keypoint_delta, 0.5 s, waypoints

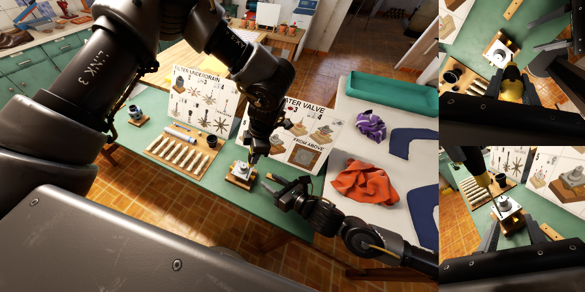R 189 573 282, -50 43 75, 83 0 55, 46. L 117 472 327, 1 100 0, 0 0 -100, 33. Base. Camera 706, 0 79 62, 100 0 0

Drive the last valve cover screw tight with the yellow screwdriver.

R500500500 L499502499482500543518500456 B500500500
